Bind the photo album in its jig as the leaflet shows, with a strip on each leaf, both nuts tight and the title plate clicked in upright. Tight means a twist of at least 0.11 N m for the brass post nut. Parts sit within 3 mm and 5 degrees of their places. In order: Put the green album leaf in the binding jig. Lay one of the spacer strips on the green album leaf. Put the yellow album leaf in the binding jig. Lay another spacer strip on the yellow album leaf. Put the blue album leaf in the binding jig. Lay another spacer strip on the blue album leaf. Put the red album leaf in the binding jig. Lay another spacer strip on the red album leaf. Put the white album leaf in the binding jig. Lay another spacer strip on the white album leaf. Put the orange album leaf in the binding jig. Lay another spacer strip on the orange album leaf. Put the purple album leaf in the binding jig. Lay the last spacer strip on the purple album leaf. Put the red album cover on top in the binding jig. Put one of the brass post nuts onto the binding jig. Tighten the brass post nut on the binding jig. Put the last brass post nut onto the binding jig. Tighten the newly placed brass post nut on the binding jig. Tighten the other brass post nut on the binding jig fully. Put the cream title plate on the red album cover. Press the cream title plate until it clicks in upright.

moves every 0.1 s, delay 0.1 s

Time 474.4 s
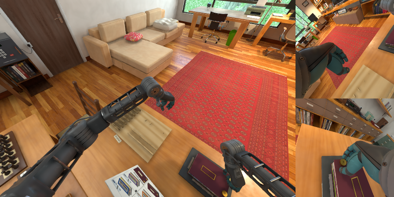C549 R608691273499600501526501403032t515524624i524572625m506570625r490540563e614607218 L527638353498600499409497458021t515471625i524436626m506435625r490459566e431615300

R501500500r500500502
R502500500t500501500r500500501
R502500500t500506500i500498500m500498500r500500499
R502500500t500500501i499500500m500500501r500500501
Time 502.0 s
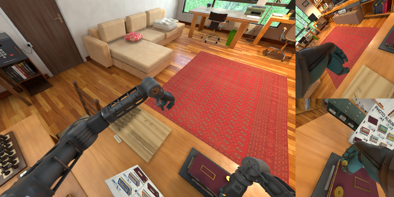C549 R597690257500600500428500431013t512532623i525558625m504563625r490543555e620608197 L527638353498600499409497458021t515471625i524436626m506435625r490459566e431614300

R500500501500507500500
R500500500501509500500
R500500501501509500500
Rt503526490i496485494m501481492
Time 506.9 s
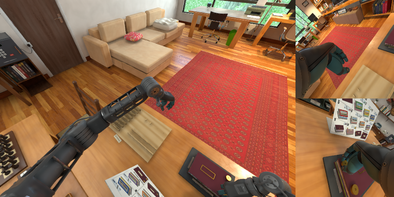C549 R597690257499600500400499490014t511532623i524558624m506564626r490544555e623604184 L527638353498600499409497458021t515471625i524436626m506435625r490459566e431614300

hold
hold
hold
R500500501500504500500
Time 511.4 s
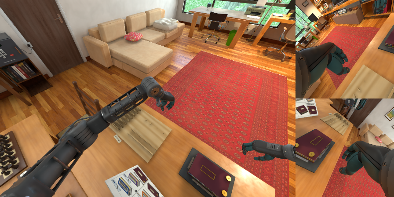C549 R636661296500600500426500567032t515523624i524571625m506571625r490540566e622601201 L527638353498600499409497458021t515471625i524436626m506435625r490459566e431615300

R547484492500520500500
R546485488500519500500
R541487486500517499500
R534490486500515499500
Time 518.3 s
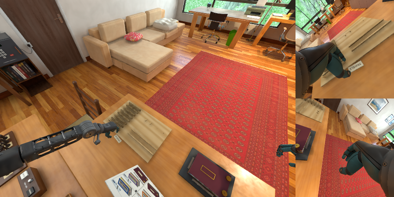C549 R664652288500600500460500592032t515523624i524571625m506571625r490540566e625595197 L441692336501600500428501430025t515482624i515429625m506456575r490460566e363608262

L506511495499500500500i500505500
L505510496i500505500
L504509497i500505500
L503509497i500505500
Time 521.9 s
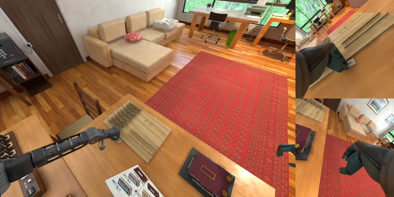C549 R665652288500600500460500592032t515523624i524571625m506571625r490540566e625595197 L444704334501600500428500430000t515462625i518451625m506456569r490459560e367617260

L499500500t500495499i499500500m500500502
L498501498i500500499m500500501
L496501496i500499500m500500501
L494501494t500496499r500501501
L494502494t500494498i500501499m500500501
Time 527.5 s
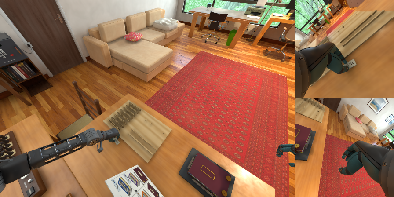C549 R664652288500600500460500592032t515523624i524571625m506571625r490540566e625595197 L442705331499600501427500432002t515465624i516440625m506456574r490460566e366615259

Lt500495500
Lt500499499i500503499
Lt501495498i501507498m500500498r500500498
Lt501495498m500500497r500500497
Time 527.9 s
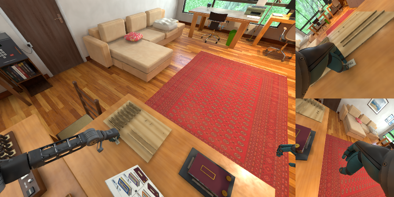C549 R664652288500600500460500592032t515523624i524571625m506571625r490540566e625595197 L442705332499600501427500432000t515462625i516439626m506456574r490460566e366615259

Lm500500497
Lm500500497r500500497
Lm500500497r500500497
Lm500500497
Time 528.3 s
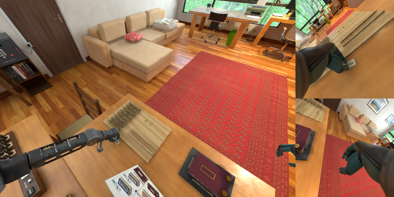C549 R664652288500600500460500592032t515523624i524571625m506571625r490540566e625595197 L442705332499600501427500432000t515463624i516440625m506456571r490460563e366615259

Lm500500497r500499497
hold
hold
L500499500
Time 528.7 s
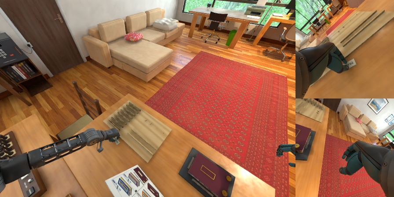C549 R664652288500600500460500592032t515523624i524571625m506571625r490540566e625595197 L442705332499600501427500432000t515463624i516440625m506456567r490459559e366615259

L500496500
L500491500
L500487500
L500485500
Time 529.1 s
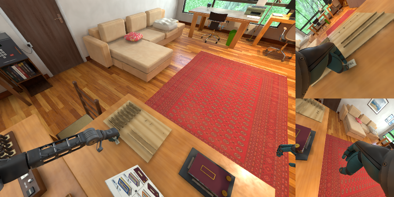C549 R665652288500600500460500592032t515523624i524571625m506571625r490540566e625595197 L442702331499600501427500432000t515463624i516440625m506456567r490459559e365614260

L500487500
L500491500
L500495500
hold
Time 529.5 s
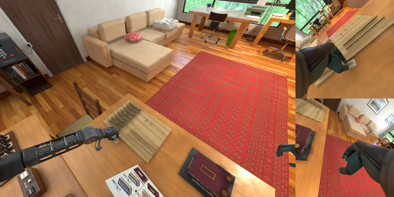C549 R665652288500600500460500592032t515523624i524571625m506571625r490540566e625595197 L442697332499600501427500432000t515463624i516440625m506456567r490459559e363611260

hold
hold
Le500495505
Le499488510
L499499501e499484512
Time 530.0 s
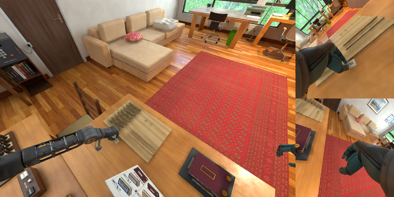C549 R665652288500600500460500592032t515523624i524571625m506571625r490540566e625595197 L442697331499600501427500432000t515463624i516440625m506456567r490459559e363610261

Le500485512
L498500500e500485511
Le501488510
Le501489509
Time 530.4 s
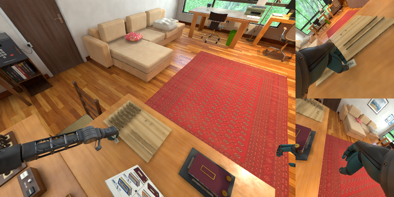C549 R665652288500600500460500592032t515523624i524571625m506571625r490540566e625595197 L442697332499600501427500432000t515463624i516440625m506456567r490459559e363603265

Le501490508
L499500500e502491508
Le502492507
Le502492507
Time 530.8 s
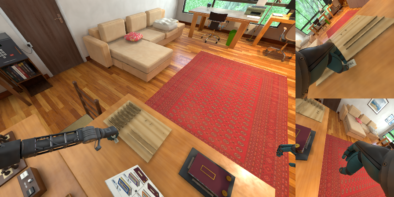C549 R664652288500600500460500592032t515523624i524571625m506571625r490540566e625595197 L442697332498600502427500432000t515463624i516440625m506456567r490459559e363599269

Le502491507
Le502491507
L499500500499499500500e502491507
L500501499e502493506
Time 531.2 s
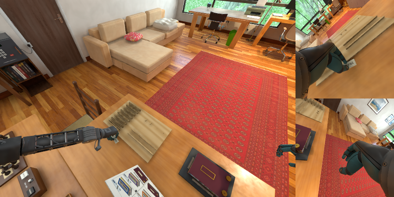C549 R665652288500600500460500592032t515523624i524571625m506571625r490540566e625595197 L442697332498600502426500432000t515463624i516440625m506456567r490459559e364596272

Le502493506
Le502492506
hold
Le502495504
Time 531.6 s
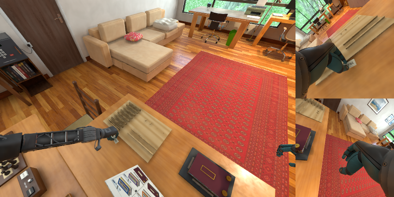C549 R664652288500600500460500592032t515523624i524571625m506571625r490540566e625595197 L442697332498600501427499432000t515463624i516440625m506456567r490459559e365592275

hold
hold
hold
hold
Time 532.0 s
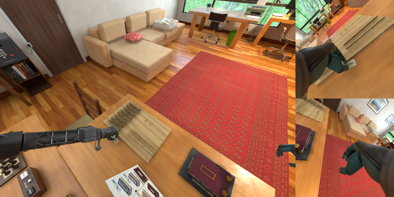C549 R665652288500600500460500592032t515523624i524571625m506571625r490540566e625595197 L442697332498600501427499432000t515463624i516440625m506456567r490459559e366591276

L504498498
L511495496
L523492492500499499500
L533489489
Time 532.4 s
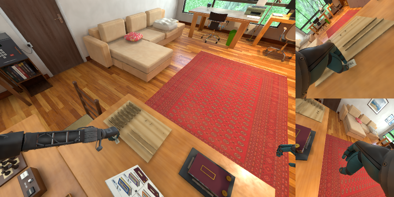C549 R664652288500600500460500592032t515523624i524571625m506571625r490540566e625595197 L445696330498600501427499432000t515463624i516440625m506456567r490459559e366591276

L542486485500499500500
L548484483500499500500
L551483482500499500500e518511517
L551484482500498500500e523512520
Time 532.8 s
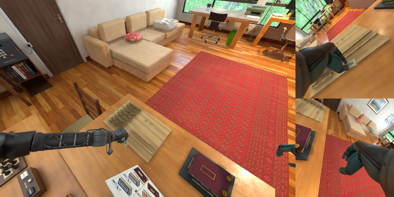C549 R665652288500600500460500592032t515523624i524571625m506571625r490540566e625595197 L463690324499600501428500430000t515463624i516440625m506456567r490459559e370595279

L551486483e525514520
L552487482500499500500e529516520
L552488482500499500500e533517520
L552487482e537517520
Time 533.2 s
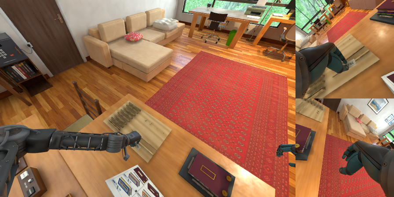C549 R664652288500600500460500592032t515523624i524571625m506571625r490540566e625595197 L484684316499600501430499429000t515463624i516440625m506456567r490459559e380601287

L551489482500499500500e540517519
L552489482500498500500e543517517
L552490482e547515515
L552491481500499499500e550514512
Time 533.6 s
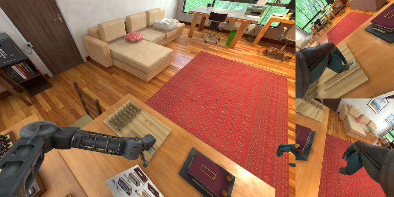C549 R664652288500600500460500592032t515523624i524571625m506571625r490540566e625595197 L506679308499600500431499427000t515463624i516440625m506456567r490459559e397608295

L552492482501498499500e551513510
L552493482e554513506
L553493482500499500500e555511502
L553494481500499500500e555509499
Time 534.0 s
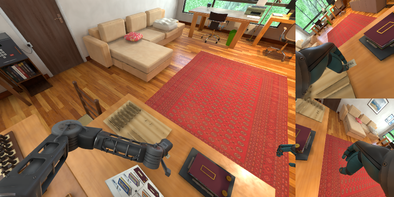C549 R664652288500600500460500592032t515523624i524571625m506571625r490540566e625595197 L528675301499600501433500426000t515463624i516440625m506456567r490459559e418613300

L553495481500498500500e555508495
L552496481e554506492
L552496482500499499500e553504488
L553497482500499499500e553502485
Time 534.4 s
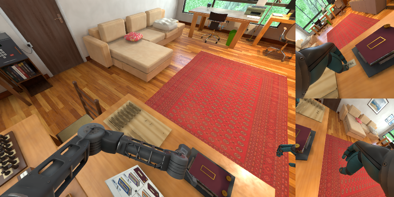C549 R665652288500600500460500592032t515523624i524571625m506571625r490540566e625595197 L550673292499600500434499425000t515463624i516440625m506456567r490459559e441617298

L553498481500498499500e553501481
L552499482e552500477
L548502483501499500500e547498475
L543505485501499500500
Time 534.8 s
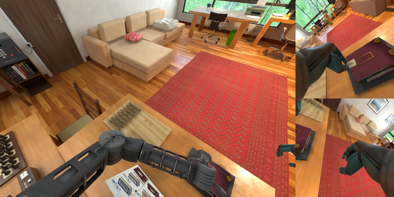C549 R665652288500600500460500592032t515523624i524571625m506571625r490540566e625595197 L572673285499600500436499423000t515463624i516440625m506456567r490459559e464617291

L532509489
L521511493
L509510497
L503507499500500499500
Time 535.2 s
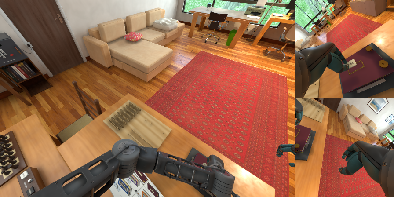C549 R664652288500600500460500592032t515523624i524571625m506571625r490540566e625595197 L584676280499600500437499423000t515463624i516440625m506456567r490459559e478617281

hold
L499502500
hold
hold
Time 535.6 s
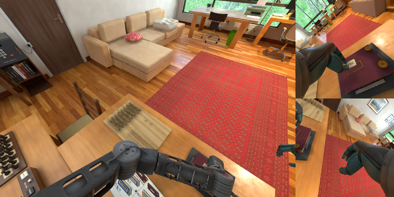C549 R665652288500600500460500592032t515523624i524571625m506571625r490540566e625595197 L584678280500600500437500423000t515463624i516440625m506456567r490459559e478618280

L501503499500498500500
L503506498500497500500
L505510497501496500500
L505513497501495501500
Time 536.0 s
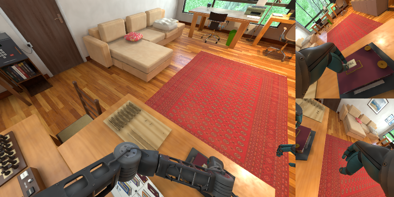C549 R665652288500600500460500592032t515523624i524571625m506571625r490540566e625595197 L585680280499600500439500421000t515463624i516440625m506456567r490459559e479618279

L504515497
L502514498500498500500
L500510500
L500506500
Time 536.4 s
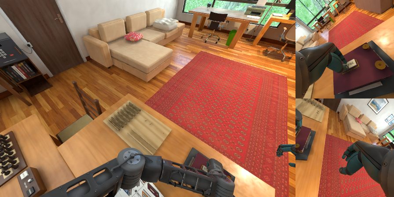C549 R664652288500600500460500592032t515523624i524571625m506571625r490540566e625595197 L586685279499600500443500418000t515463624i516440625m506456567r490459559e482620274

hold
hold
L500500500
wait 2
L500501500
L500502500
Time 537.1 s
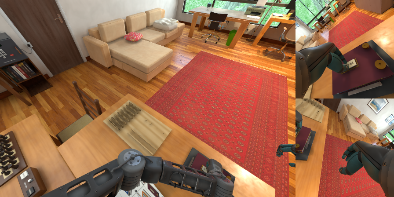C549 R665652288500600500460500592032t515523624i524571625m506571625r490540566e625595197 L586686279499600500443500418000t515463624i516440625m506456567r490459559e483620273

L500502500
L500502500
L500503500
L500503500e500505495
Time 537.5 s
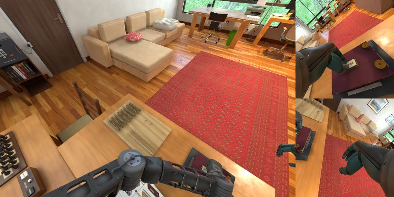C549 R664652288500600500460500592032t515523624i524571625m506571625r490540566e625595197 L586687279499600500443500418000t515463624i516440625m506456567r490459559e483621273

L500502500e499506495
L500502500
hold
hold
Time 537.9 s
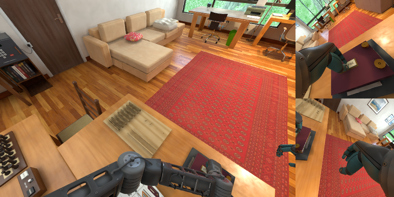C549 R665652288500600500460500592032t515523624i524571625m506571625r490540566e625595197 L586688279499600500443499418000t515463624i516440625m506456567r490459559e482623271

hold
Lt500496498
L500500500t500500499i499501499m500500502r500500503
Lt500506500i499497500m500501504r500501506
Lt500507500i499495500m500500503
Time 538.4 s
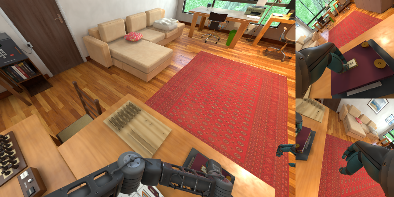C549 R664652288500600500460500592032t515523624i524571625m506571625r490540566e625595197 L586689279499600500443500418000t515464624i516441625m506456567r490459559e482623271

Lm500500502r500501504
Lm500500502r500500502
L500499500m500500502
L500498500m500500502
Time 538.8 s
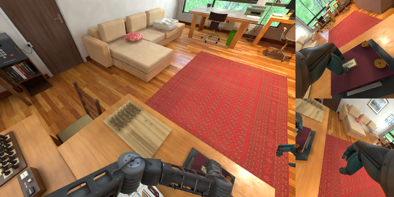C549 R664652288500600500460500592032t515523624i524571625m506571625r490540566e625595197 L586689279499600500443500418009t515470624i515436625m506456571r490460565e482623271

L500497500m500500502
L500496500
L500495500t500496500i500504500
L498496499498500498500
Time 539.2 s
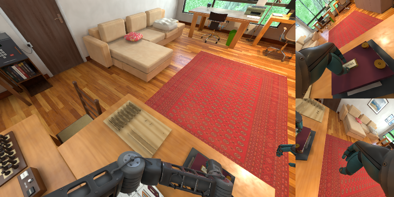C549 R665652288500600500460500592032t515523624i524571625m506571625r490540566e625595197 L586687278499600500443500418010t515471624i515436625m507456573r490460566e482622272

L498498498498500497500i500505500
L498501499t500497500i501505500
L500502499t500497500i501505500
L501503500t500497500i501505500
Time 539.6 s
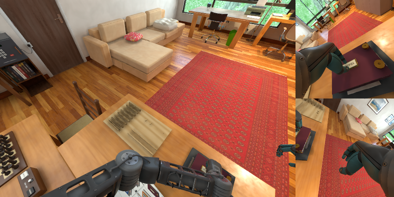C549 R664652288500600500460500592032t515523624i524571625m506571625r490540566e625595197 L586686278501600499443500418003t515466624i516441625m507456574r490460566e480623273

L501503500t500497500i500505500
Lt500497500i500505500
Lt500497501i500504500
Lt500497500
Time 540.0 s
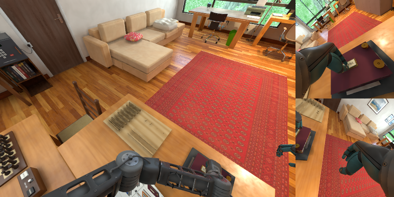C549 R664652288500600500460500592032t515523624i524571625m506571625r490540566e625595197 L586688278502600499443500418000t515463624i516446626m507456574r490460566e481623272

Lt500496500
L499501500t500497499i501504499
L500503500t500494498i501507498m500500498r500500498
L500504500t500495498i501506498m500500497r500500497
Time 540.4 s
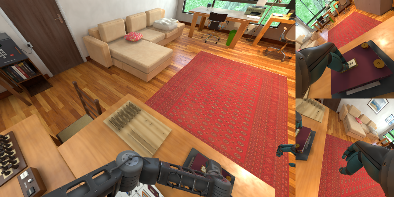C549 R665652288500600500460500592032t515523624i524571625m506571625r490540566e625595197 L586688278502600499443500418000t515461625i517448626m507456574r490460566e480623272

L500505500m500500497r500500497
L500505500m500500497r500500497
L499506499t501494498i501506498m500500497r500500497
L499505499t501493498i501506498m500500497
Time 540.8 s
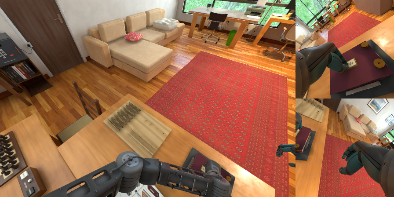C549 R665652289500600500460500592032t515523624i524571625m506571625r490540566e625595197 L586689278502600499443500418000t515461624i517450625m507456570r490460563e481624272

Li501506498m500500497r500499498
hold
Lr500499498
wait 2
L499501499
L499497499
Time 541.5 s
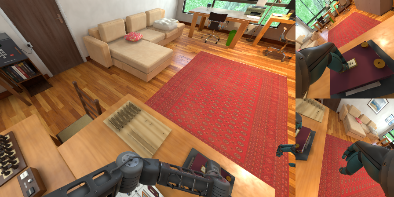C549 R665652289500600500460500592032t515523624i524571625m506571625r490540566e625595197 L586689278502600499443500418000t515462625i517451625m507456566r490458558e481624272

L499494499i501504498
L500492500r500500501
L500487501t501492498i501506498
L500483500499499501500
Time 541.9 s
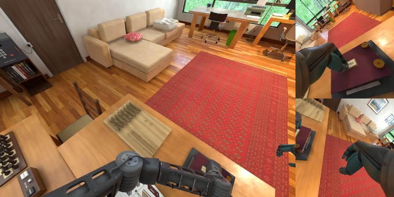C549 R664652288500600500460500592032t515523624i524571625m506571625r490540566e625595197 L586687278502600499443500418000t515460624i517450625m507456566r490458558e480623272

L500480500i501507498
L500481500r500500499
L499486500
L500491500t500495499i500505499r499500500
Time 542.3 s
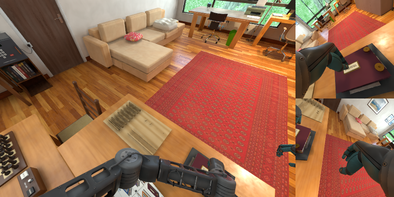C549 R665652288500600500460500592032t515523624i524571625m506571625r490540566e625595197 L586679278501600498444499417000t515460625i517450625m507456566r490458559e480622275

L500496500m500500501r500500501
Lt501496498i501503499r500500502
L500500500t500497499i500501500m500500503r500501503
Li501500500m500500504r500501503
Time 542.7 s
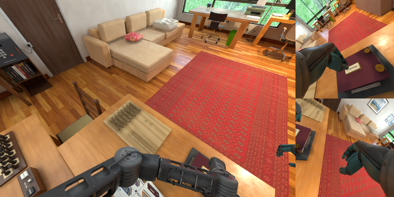C549 R665652288500600500460500592032t515523624i524571625m506571625r490540566e625595197 L586677278501600498443499418000t515461625i517450625m507456567r490458559e480621275

Lt500495498i500502499r500501503
Lt501495498i501504498m500500501r500500501
Lm500500499r500500499
Lm500500498r500499498
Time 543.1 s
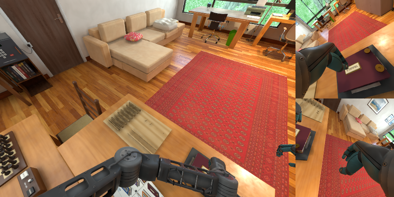C549 R664652288500600500460500592032t515523624i524571625m506571625r490540566e625595197 L586677278501600498444499417000t515460624i517448625m507456571r490460563e480621275

Rt500493500i500506500m500506500 L499499500i500504499
Rt500484500i500516500m500516500 L497497499t500506501i499494502m500500501r500500501
L493493498t500522502i498477503m500500503r500501503
Rt500490500 L487486496t500533501i498466501m500500505r500501505e489498512
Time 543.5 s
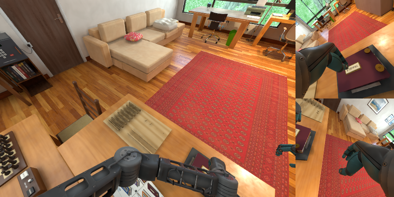C549 R665652288500600500460500592045t515517625i524577625m506577625r490540566e625595197 L585676278501600498443499418000t515460624i517447626m507456569r490459561e479621276

Ri500503500 L481479494t500528499i499474499e485498516
L474472492i500484497e481496520
L470467490t500506499i500494498e480488525
L467465489e481485525
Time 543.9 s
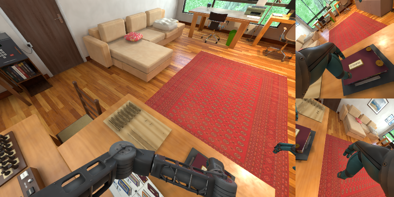C549 R665652288500600500460500592064t515507625i524587625m506586625r490540566e625595197 L578668276501600498443499418041t515492624i515416626m507456574r490460566e473620282

L467465489e481486522
L467465489e483480522
L468465490t500499500i500501500e485479520
L472469492499500501500e487486514
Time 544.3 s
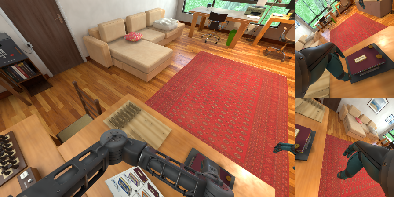C549 R664652288500600500460500592065t515507625i524587625m506586625r490540566e625595197 L564654271502600498443499418045t515494624i515413625m507456574r490460566e465614292

L477475492e490493509
L484483494
L490490496
L496495499
